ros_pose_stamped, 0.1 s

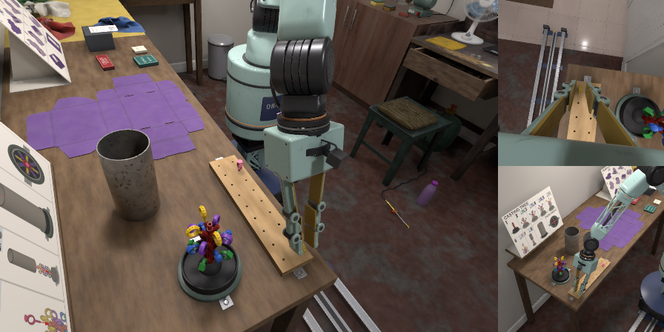R 800 -388 67, 34 -1 -94, -1 -100 1, 26. Base. Camera 1030 -699 579, -61 42 -67, 49 87 8
pose: {position: {x: 0.8001, y: -0.3879, z: 0.0668}, orientation: {x: 0.985, y: -0.002, z: 0.174, w: 0.006}}
gripper: {position: 0.0262}
base: {forward: 0.0000, left: 0.0000, turn_left: 0.000}

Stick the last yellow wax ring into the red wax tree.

pose: {position: {x: 0.8001, y: -0.3875, z: 0.0564}, orientation: {x: 0.985, y: -0.002, z: 0.173, w: 0.001}}
